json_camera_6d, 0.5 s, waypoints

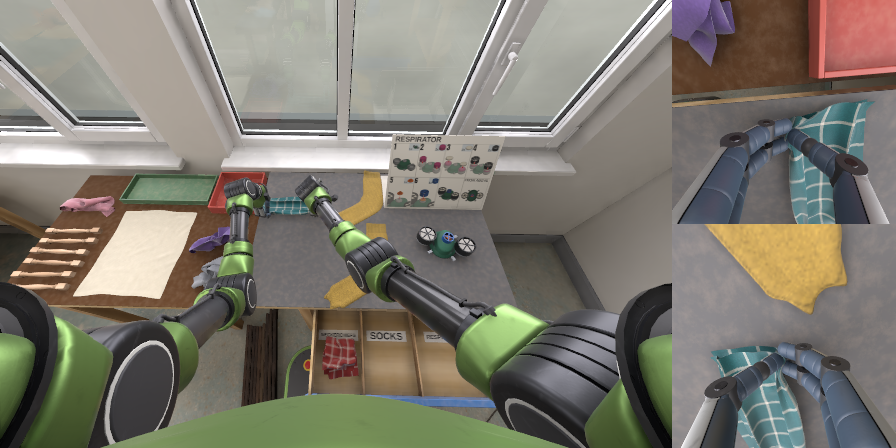R -76 -48 995, 0 54 84, -10 84 -53, 0, tips 0 -9 144, 12 2 146, -12 3 147. L -290 -44 993, 1 53 85, 19 -83 52, 0, tips 0 12 144, 12 0 145, -12 -1 146. Base. Head 0 57. Camera 1600, 0 -54 -84
{"right": {"position": [-0.076, -0.048, 0.995], "rotation": [0.995, 0.085, -0.056, -0.102, 0.840, -0.533], "gripper": 0.000, "thumb": [0.000, -0.009, 0.144], "index": [0.012, 0.002, 0.146], "middle": [-0.012, 0.003, 0.147]}, "left": {"position": [-0.290, -0.044, 0.993], "rotation": [-0.981, -0.159, 0.113, 0.194, -0.830, 0.522], "gripper": 0.000, "thumb": [0.000, 0.012, 0.144], "index": [0.012, 0.000, 0.145], "middle": [-0.012, -0.001, 0.146]}, "base": [0.000, 0.000, 0.000], "head": [0.002, 0.999]}

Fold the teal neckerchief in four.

{"right": {"position": [-0.084, -0.064, 0.958], "rotation": [1.000, 0.009, -0.027, -0.021, 0.860, -0.510], "gripper": 0.000, "thumb": [0.000, 0.015, 0.130], "index": [0.012, -0.016, 0.136], "middle": [-0.012, -0.017, 0.135]}, "left": {"position": [-0.297, -0.040, 0.942], "rotation": [-0.989, -0.079, 0.128, 0.132, -0.863, 0.488], "gripper": 0.000, "thumb": [0.000, -0.010, 0.132], "index": [0.012, 0.017, 0.136], "middle": [-0.012, 0.017, 0.136]}, "base": [0.000, 0.000, 0.000], "head": [0.002, 0.999]}
